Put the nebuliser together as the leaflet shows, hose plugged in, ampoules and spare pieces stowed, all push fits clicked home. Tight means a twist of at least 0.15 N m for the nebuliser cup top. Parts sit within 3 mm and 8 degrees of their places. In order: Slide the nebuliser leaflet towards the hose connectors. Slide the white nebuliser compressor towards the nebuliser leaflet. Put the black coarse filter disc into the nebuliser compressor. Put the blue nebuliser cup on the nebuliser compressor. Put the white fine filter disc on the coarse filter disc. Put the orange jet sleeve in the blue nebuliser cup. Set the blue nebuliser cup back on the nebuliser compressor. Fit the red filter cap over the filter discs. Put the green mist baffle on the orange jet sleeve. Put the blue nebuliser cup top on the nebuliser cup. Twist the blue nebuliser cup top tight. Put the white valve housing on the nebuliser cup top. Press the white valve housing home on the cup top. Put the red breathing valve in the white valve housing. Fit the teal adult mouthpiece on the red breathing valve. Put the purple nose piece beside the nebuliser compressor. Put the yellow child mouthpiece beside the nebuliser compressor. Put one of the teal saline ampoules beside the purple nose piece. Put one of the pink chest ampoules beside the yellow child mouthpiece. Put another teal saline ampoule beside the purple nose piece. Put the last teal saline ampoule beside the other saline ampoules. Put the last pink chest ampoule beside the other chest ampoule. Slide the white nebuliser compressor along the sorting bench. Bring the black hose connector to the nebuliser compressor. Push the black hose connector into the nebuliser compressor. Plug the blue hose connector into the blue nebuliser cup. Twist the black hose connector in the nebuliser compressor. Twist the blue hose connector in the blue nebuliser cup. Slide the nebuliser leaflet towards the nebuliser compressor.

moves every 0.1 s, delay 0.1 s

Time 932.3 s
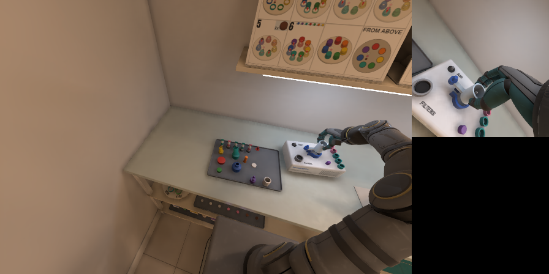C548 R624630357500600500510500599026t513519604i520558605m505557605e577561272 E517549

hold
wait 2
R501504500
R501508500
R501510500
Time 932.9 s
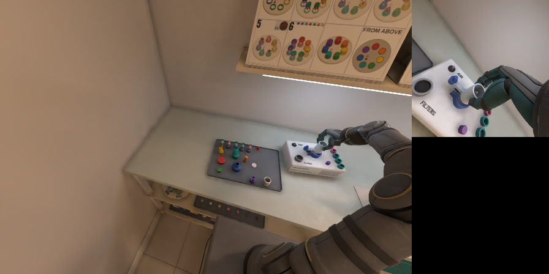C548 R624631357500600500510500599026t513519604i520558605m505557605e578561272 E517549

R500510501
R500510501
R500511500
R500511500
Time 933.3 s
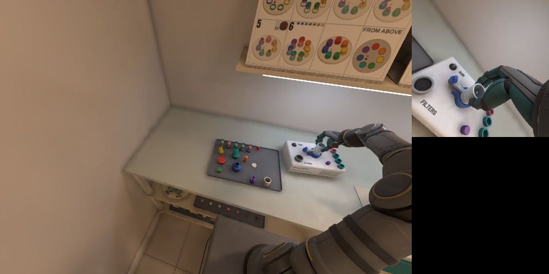C548 R624634357500600500510500599026t513519604i520558605m505557605e579562273 E517549

R500511500
R500509500
hold
hold
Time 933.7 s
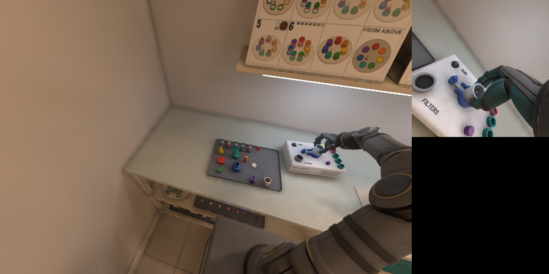C548 R624637357500600500510500599026t513519604i520558605m505557605e580563273 E517549

hold
R500500500t502517496i499492498m500492498
Rt501506499i499497499m500497499
R500499500t500499500i500501500m500501500
R500497500t500499500i500501500m500501500
R500489500t500498500i500502500m500502500
R499480501t500498500i500502500m500502500
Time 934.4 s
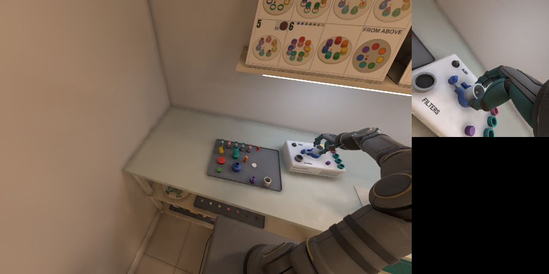C548 R624638357500600500510500599029t513517604i520559605m505558605e580563273 E517549

R492476505500504501500t500495500i500506500m500507500
R482478510500509501500t500494500i500507500m500508500
R466486516500514502500t500496500
R455494518501516502500
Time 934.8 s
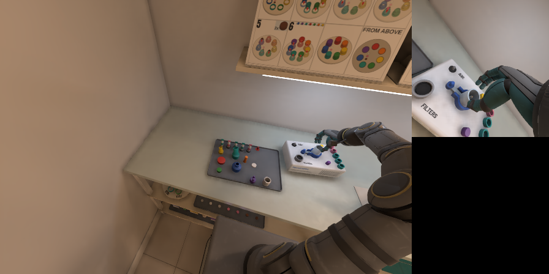C548 R622632358499600500513500599039t513512605i520564605m505565606e576561273 E517549

R451501517501515503500
R455505513501512503500
R466508508501509502500
R476510503500506501500
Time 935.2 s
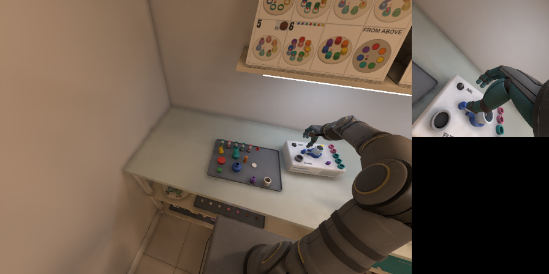C548 R608631364497600501529500596044t513511604i520567605m505568606e567556275 E517549

R486508500
hold
R498502500
hold
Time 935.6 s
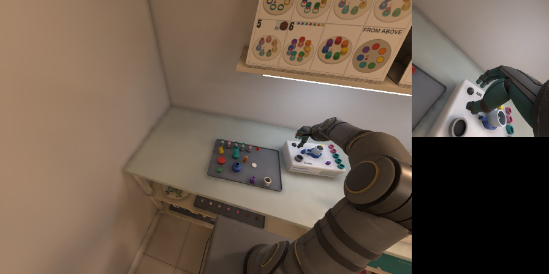C548 R602633364496600501534500594044t513511604i520567605m505568606e563555275 E517549

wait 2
R500499500
R500495500e502495499
R500487500e502487499
R500477500e501478499
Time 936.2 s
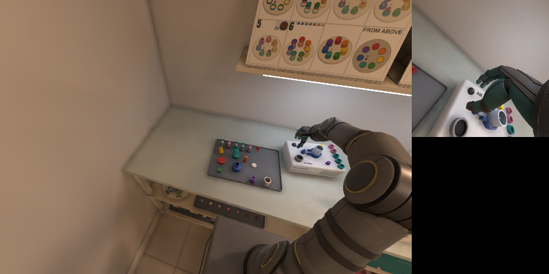C548 R602633365496600501534500594044t513511604i520567605m505568606e563555276 E517549

R501469500e500472499
R501464500e499469498
R501466500e499469499
R500468500e499470499
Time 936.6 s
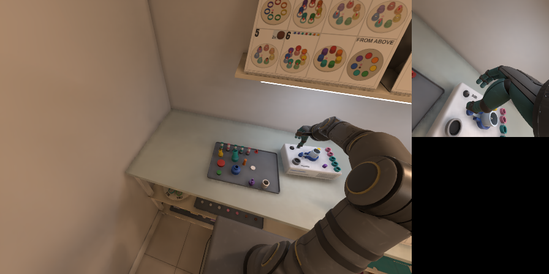C550 R604633359496600501533500594044t513511604i520567605m505568606e567556269 E517549

R500475500e501472501
R500483500e502478501
Re502487501
hold
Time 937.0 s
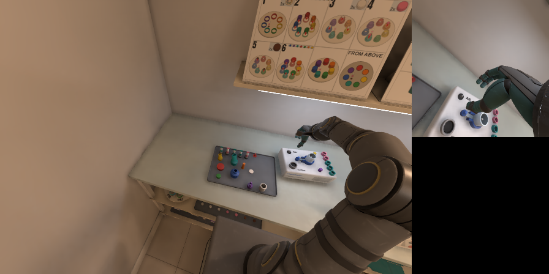C548 R607631362496600501533500594044t513511604i520567605m505568606e570552273 E517549

hold
hold
R497493504500501500500t500505500i500495500m500495500
R492488508500503500500t501510499m500495499
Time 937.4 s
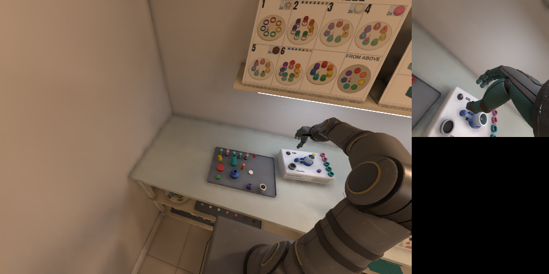C549 R605634361496600501533500594044t513511604i520567605m505568606e568555272 E517549

R479491513500508499500t500503500i500498500m500498500
R465498515500513499500t500507499i500496499m500496499
R451508510500517499500t500499500i500499500m500499500
R442516502500519498500
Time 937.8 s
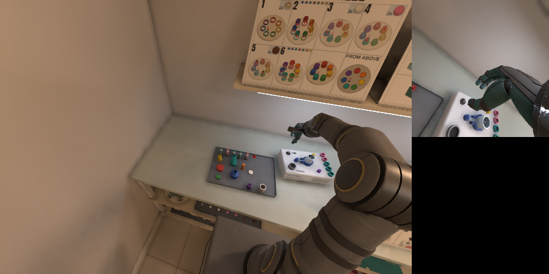C549 R598632365497600501541500591032t513518604i520562605m505563605e563554273 E517549

R440522492499519498500
R440526484499518499500
R444530478500517499500
R447534474500515499500
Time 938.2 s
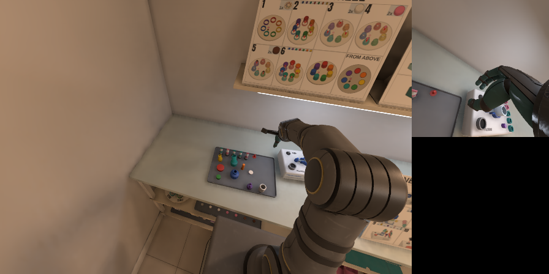C549 R580639362499600501559500581033t513516604i520562605m505562605e550553275 E517549

R452539472500513499500
R458543471500511499500
R465548473500509500500
R472550476500507500500
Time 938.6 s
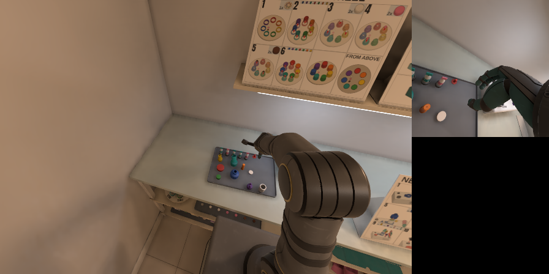C549 R565652354500600501569500572033t513516604i520562605m505562605e539553275 E517549

R481549482499505500500
R489544488
R495536493
R498528496
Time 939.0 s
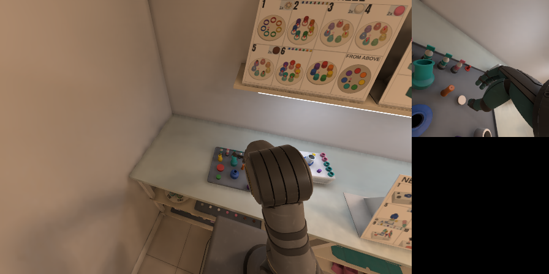C549 R559667348500600500573500568033t513516604i520562605m505562605e528558280 E517549

R500518498
hold
R501503500
hold
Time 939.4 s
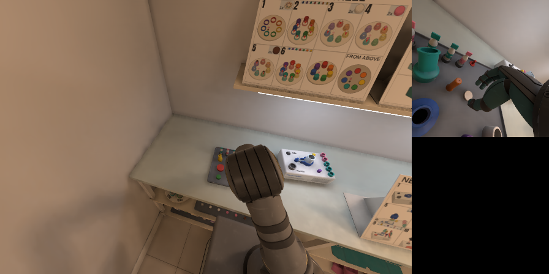C549 R559672347500600500573500568033t513516604i520562605m505562605e521564284 E517549

hold
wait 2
R502503501
R502507501
R502512501
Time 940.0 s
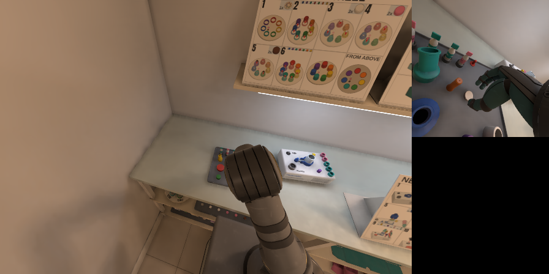C549 R558673348500600500573500568033t513516604i520562605m505562605e520564284 E517549

R501514501
R501515500501501500500
R501514500
R501512500
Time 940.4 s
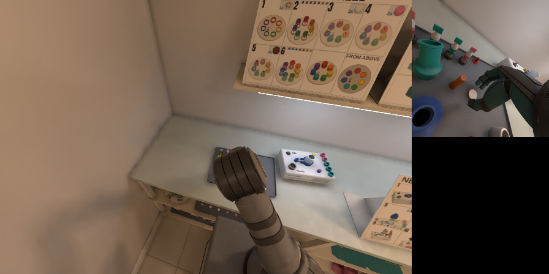C549 R559677348500600500574500568033t513516604i520562605m505562605e516569286 E517549

R501509501500500500500
hold
R501503500
Ri500501500
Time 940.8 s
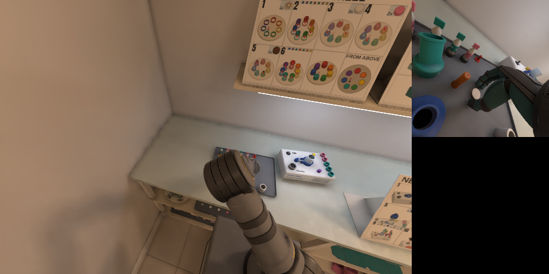C549 R559680348500600501574500568033t513516604i520562605m505562605e511573288 E517549

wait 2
Rt500502500i500498500m500498500
Rt500504500i500495500m500496500
hold
Ri500495500m500496500
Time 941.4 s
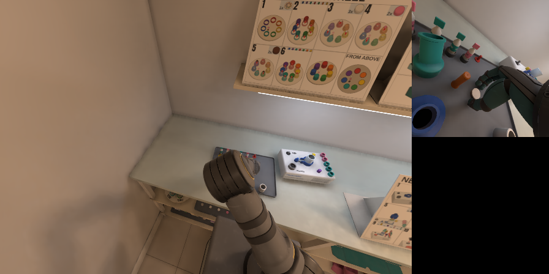C549 R559680348500600501574500568031t513517604i520561605m505560605e511573288 E517549

Rt500504500i500495500m500496500
Ri500495500m500496500
Rt499504500i500494500m500496500
Rt499504500i499494499m500496500
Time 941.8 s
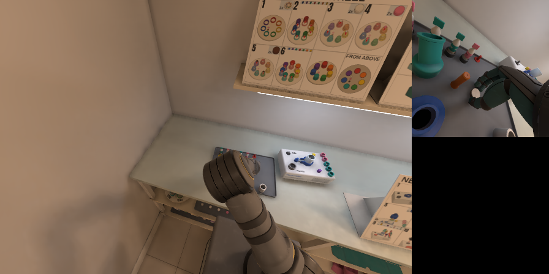C549 R559680348500600501574499568024t513520604i521558606m505556605e511573288 E517549

Ri499493499m500496500
Rt500504500i499493499m500495500
Rt500498500i500497500m500501500
Rt500504499i500499499m500498499
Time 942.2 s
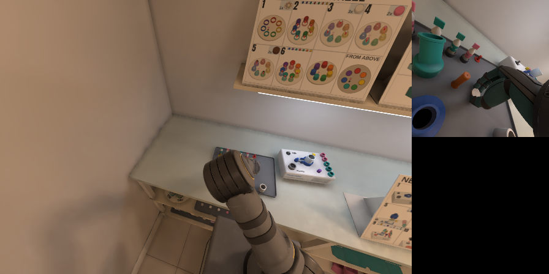C549 R559680348500600501574499568017t513523604i520552605m505552605e511573288 E517549

Rt501510498i499498499m500496498
Rt501514496i499496498m500494497
R501500500m500494498
R501492500i499494499m499494498
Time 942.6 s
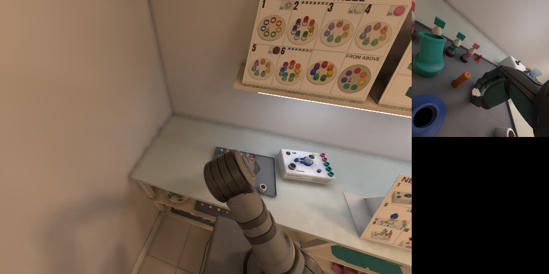C549 R559680348500600500574500568016t513524604i520552605m506552605e511573288 E517549

R502480501e531472493
R507463503500502500500t501512497i499494498m499493497e553457487
R516451507501504501500e564453481
R529446510501507501500
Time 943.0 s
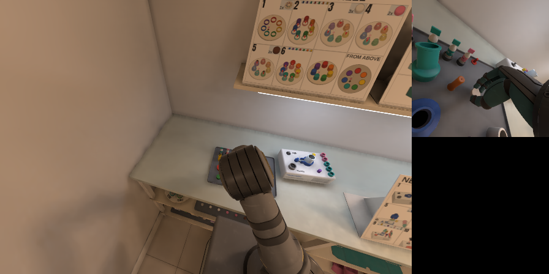C549 R559676348500600500574500567015t513525604i520552605m505552605e518567286 E517549

R541448511501509501500
R552455509500509500500
R559461506500509500500
R564468502500508500500
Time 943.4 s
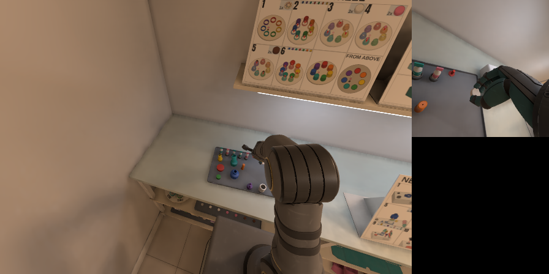C549 R572658351499600501580500560015t513524604i520552605m505552605e536556280 E517549

R566474498500506500500
R566483493499505500500
R564492489499503499500
R555503488
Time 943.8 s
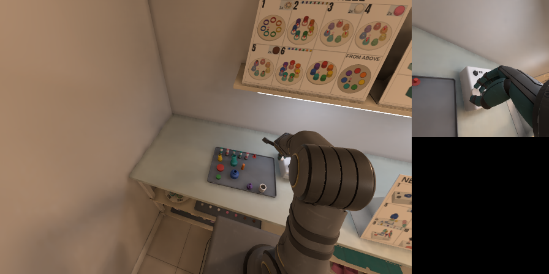C549 R589651351499600501584500555015t513524604i520552605m505552605e545554278 E517549

R544512489t500512497
R528518492
R515520496
R506515498
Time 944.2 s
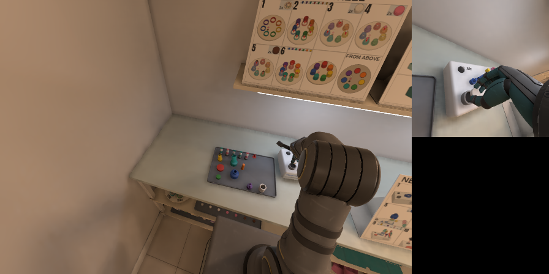C549 R605654347500600500584500554015t513524604i520551605m505552605e551556281 E517549

R502509499
hold
hold
hold
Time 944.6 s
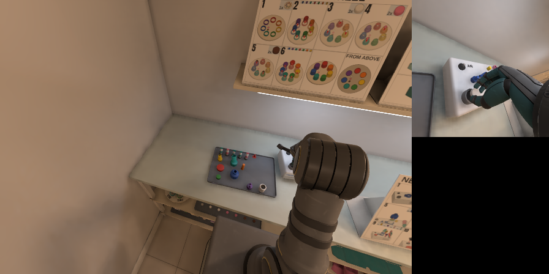C549 R606657347500600501584500554015t513524604i520551605m505552605e550557284 E517549

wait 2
R501504500
R501507500500499501500
R501509500t499512496m501494498
R501508500
hold
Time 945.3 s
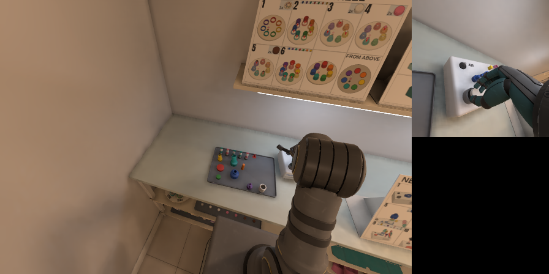C549 R606658347500600500584500554015t512524604i520551605m505552605e551558285 E517549

hold
hold
Rt501509497i499496499m499495498
R500500500t500503500i500499500m500498500
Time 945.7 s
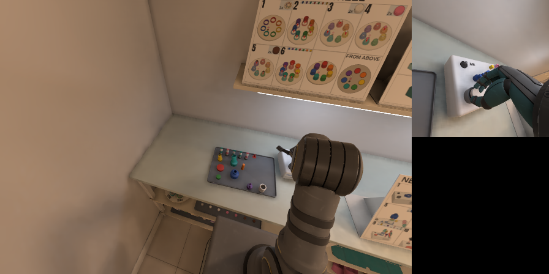C549 R606660347500600501584500554015t511524604i520551605m506553605e551559286 E517549

R501499500t500499500i500501500m500501500
R500497500t500499500i500501500m500502500
R499491500t500499500i500502500m500502500
R495483501t500498500i500503500m500503500
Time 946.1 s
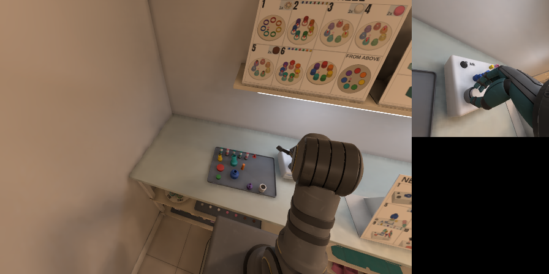C549 R606659347499600500584500554018t511522604i520552605m506553605e551559285 E517549

R481481502t500495500i500506500m500506500
R464483504t501496500i500506500
R447489506i500505500
R437495507t502499500
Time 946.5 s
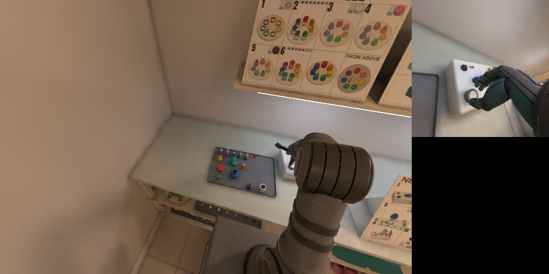C549 R601654348499600501584500554027t511519604i520557605m506559605e549556281 E517549

R431499508
R429502508
R429503509
R429504508e480502499
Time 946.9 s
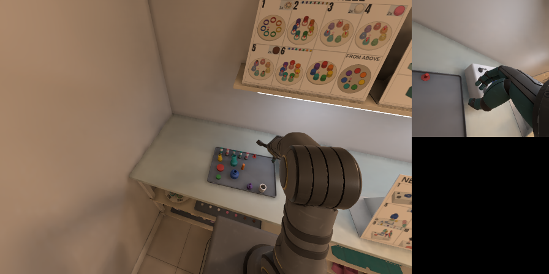C549 R583653350500600501584500554030t513518604i520560605m506560605e540554278 E517549

R431506508e481504502
R435509508500500500500
R447516506
R461523504
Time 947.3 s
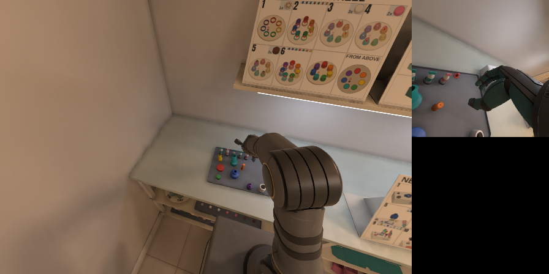C549 R561655352500600501584500554030t513518604i520560605m506560605e534555278 E517549

R477525503
R489524502
R497517501500500500500
hold
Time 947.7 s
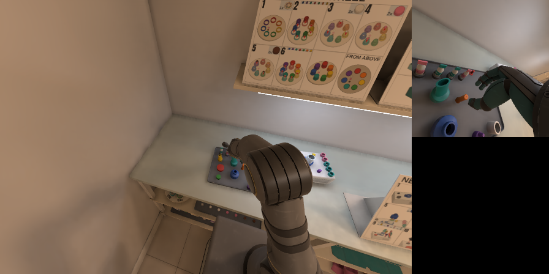C549 R549662354500600500584500554030t513518604i520560605m506560605e528559282 E517549

hold
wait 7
R502500500
hold
hold
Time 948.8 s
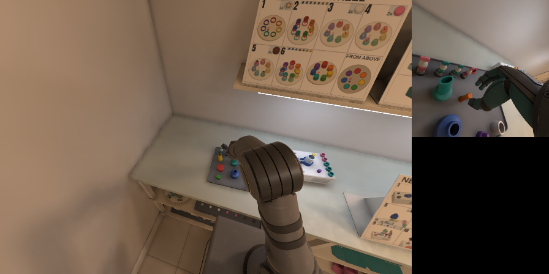C549 R548665354500600501584500554030t513518604i520560605m506560605e527561284 E517549

hold
hold
R501503499t500501500i500501500m500499500
R502506499499500500500t501510498i500496499m499495498
R502511499t500502500i500499500m500498500
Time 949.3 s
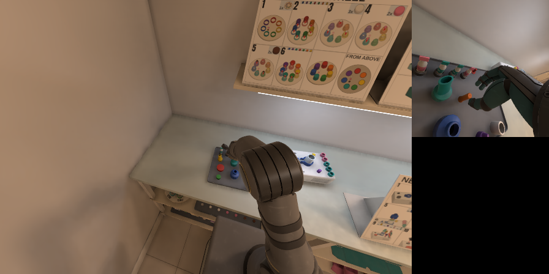C549 R549665354500600501584500554030t513518604i520560605m506560605e527561284 E517549

R502513500t500507499i500497500m500496499
R501514500t501519494i499491498m500491497
R501513500t500499500i500501500m500499500
R501511500t500494502i500501501m500503501
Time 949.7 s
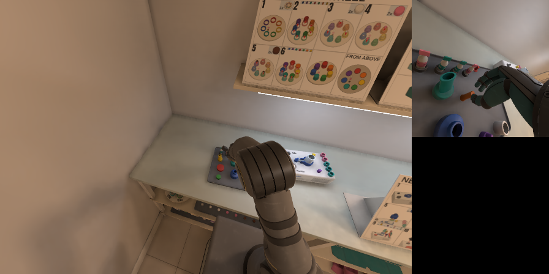C549 R549669354500600500584500554009t513532601i519554604m505553603e526563286 E517549

R501509500
Rt499493502i500501501m500503501
hold
Rt500499500
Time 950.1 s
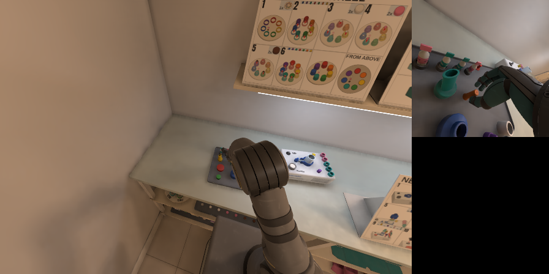C549 R549672354500600500584500554023t513522605i520557605m505557605e524565287 E517549

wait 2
Rt500506500i500494500m500495500
hold
Ri500494500m500495500
Rt500505500i500494500m500495500
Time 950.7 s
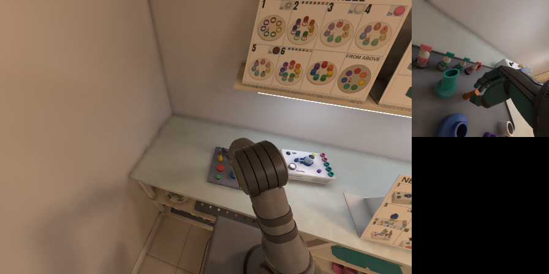C549 R549672354500600500584500554015t513526605i520553606m505554605e524565287 E517549

Rt500505500i500494500m500495500
Rt500505500i500494500m500495500
Rt500500499i500498499m500495500
Rt500500499i500499499m500495500
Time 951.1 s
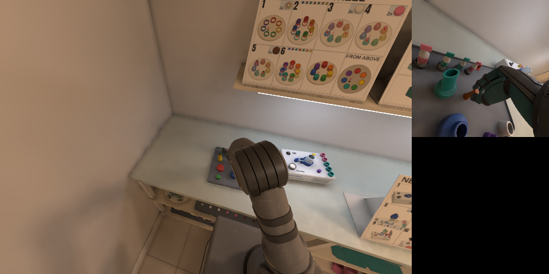C549 R549672354500600500584500554007t513528605i520548606m505548605e524565287 E517549

Rm500495500
Rt501506499i499496499m500500499
Rt501511497i499494498m500499498
Rt501512497m499498498
